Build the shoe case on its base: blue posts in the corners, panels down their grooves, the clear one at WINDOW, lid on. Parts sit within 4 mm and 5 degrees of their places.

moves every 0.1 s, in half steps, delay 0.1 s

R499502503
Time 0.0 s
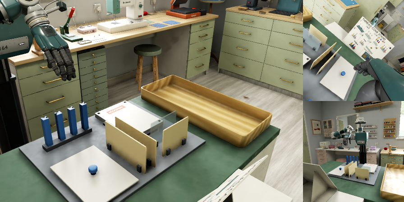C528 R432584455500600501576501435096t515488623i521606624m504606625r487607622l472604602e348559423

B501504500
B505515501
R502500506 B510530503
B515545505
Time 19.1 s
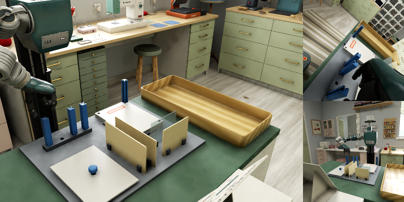C528 R414620453501600500570499572030t515516624i515578625m507543574r490540566l479539560e322582452

hold
hold
R496524505498502501500t500503500i500498500
R496546508499504503500t500505500i500496500
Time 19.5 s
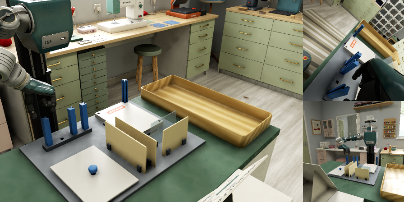C528 R414620452501600500570500572030t515516624i515578625m507543574r490540566l479539560e322582452

R497556507t500505500i500496500
R499548503t500505500i500496500
R499530503t500504500i500496500
Rt500504500i500496500
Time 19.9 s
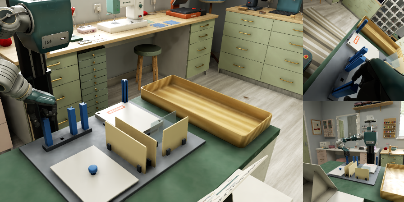C528 R414630453499600500571501571021t515522625i515573625m507543574r490540566l479539560e321583453

Rt500504500i500496500
R499500503t500505500i500496500
Rt500505500i500496500
Rt500505500i500496500
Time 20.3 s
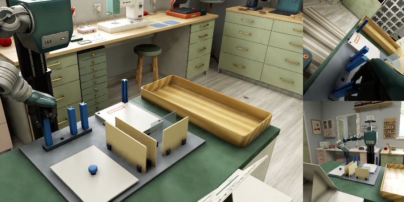C528 R414630453499600500571501571014t515527625i515568625m507543574r490540566l479539560e320584453

Rt500505500i500496500
Rt500504500i500496500
Rt500505500i500496500
Rt500503499i500498499
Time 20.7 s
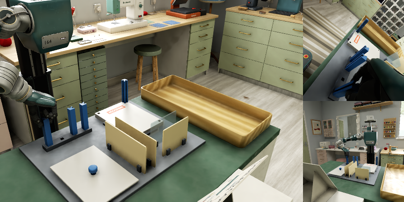C528 R414630453499600500571501571007t515531625i515564626m507543574r490540566l479539560e321584453

Rt500507498i501493498m500500498r500500499l500500498
Rt501512496i502488496m500500497r500500497
Rt501512496m500500497l501500497
Rt501513496i502488496m500500497r500500497
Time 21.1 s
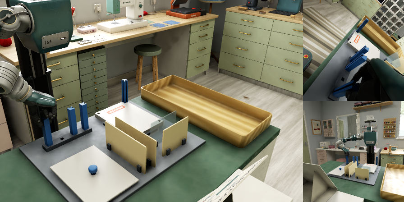C528 R414630453499600500571501571005t515533624i516563625m507543572r490540564l479539558e321584453

Rm500500497r500500497l501501497
R499490503m500500497r500500497
R499474503m500500497r500500497l500500498
R502450503m500500497r500501497l500500498
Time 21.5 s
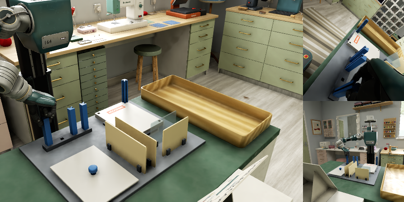C528 R414629453499600500571501571005t515533624i516563625m507543569r490540560l479540555e321583453

R503430505500502500500
R507410514500508500500m500500497r500501498l500501498
R515394526500520500500e504474492
R527392544499534498500
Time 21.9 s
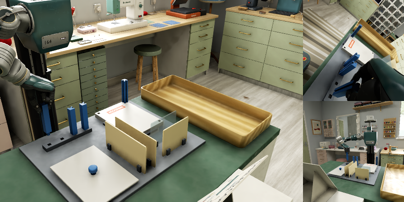C528 R415614454499600500573501568005t515533624i516563625m507544565r490541558l479540552e321581452

R540402562499550498500m500501498r499501499l500501499
R547426577502562499500
R552450583502570499500
R554474587502572499500t502513496r500502499
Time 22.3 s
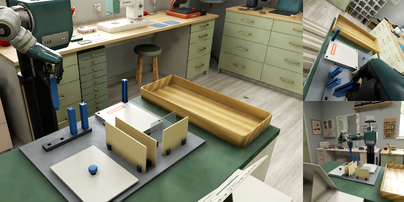C528 R422596466499600500592501539005t515533624i516563625m507544563r490542557l478541551e325578450

R557490587502572499500
R557498587502572499500
R555504586502572499500
R555512586501572497500
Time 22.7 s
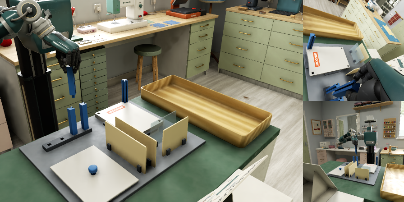C528 R433594483499600500600501491005t515533624i516563625m507544563r490543556l478541551e343582444

R557524587502572499500e676472497
R554542587502570499500e670446513
R549568580499566498500e651436524
R539594565499554498500e619452530
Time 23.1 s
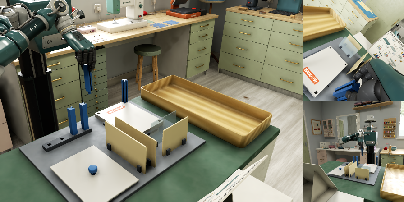C528 R444600500500600501584501446005t515533624i516563625m507544563r490543556l478541551e378579444

R527608544502538499500e576468526
R514602524502522499500e542476515
R503578512e517478508
R499550506e507482503
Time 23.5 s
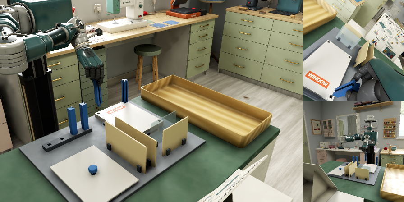C528 R449620507501600500569499427005t515533624i516563625m507544563r490543556l478541551e396572449

hold
hold
hold
R499502503
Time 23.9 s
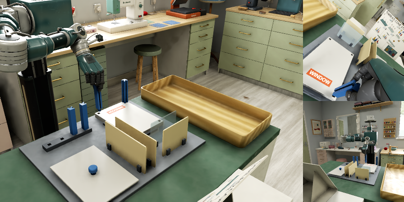C528 R449624507501600500569500427005t515533624i516563625m507544563r490543556l478541551e398570450

R499502503501500502500
R499504503501502504500e502486499
R500506500501504504500e503478501
R500510500e503478501
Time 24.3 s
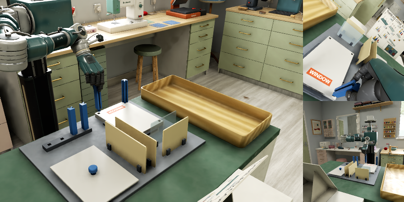C528 R448624507499600501568501427005t515533624i516563625m507544563r490543556l478541551e398570450

R500510500499502503500e500480500
R499514503e502492499
R499514503e500496500
R501514504
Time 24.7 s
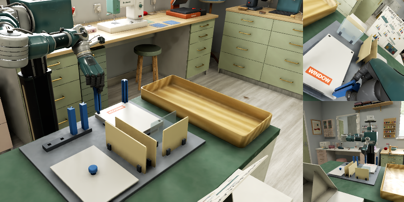C528 R448626507497600501567502426005t515533624i516563625m507544563r490543556l478541551e399568450

R499512503
R498512504
R499512503
R499514503
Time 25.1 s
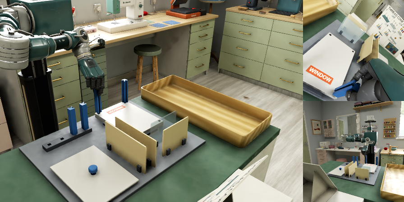C528 R448628507497600501567502426005t515533624i516563625m507544563r490543556l478541551e399569450

R499512503
R499508503
hold
hold
Rt501506498i501494498
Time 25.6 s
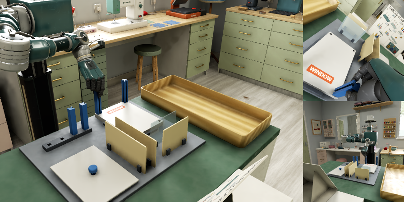C528 R448630507497600501567502426006t515533624i516563625m507544563r490543556l478541551e399570450

R499502503t500499500i500499500
Ri500501500
Rt500499500i500502500
Rt500498500i500502500
R499498503t500497500i500503500
R499484503t500490500i500509500m500499504r500498503l500500502
R500466500t500487500i500512500m500498507r500499503l500499503
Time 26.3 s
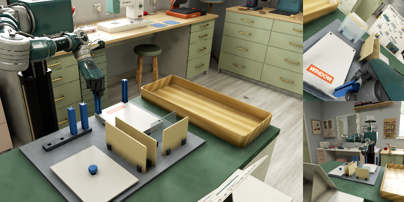C528 R448629507497600501567502426012t515529624i516567625m507544563r490543556l478541551e399570450

R497452488t500489500i500509500m499499508r500498506l501498506
R489448469499498498500m499500506r500499504
R478460435499496498500m500501504l500500503e403462464
R470476409501494497500i499500500m500501503r500500502l500500502e364472459
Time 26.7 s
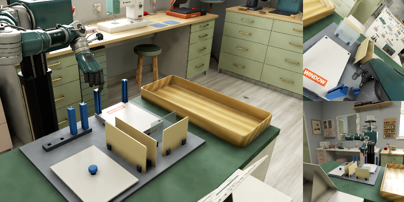C528 R447620503498600500568501426029t515517624i516577625m506543572r490541562l479539557e395565448

R464490396501494497500r500500502e348486468
R467498404498494497500r500500502
R479508432r500500502l501500501
R489516462
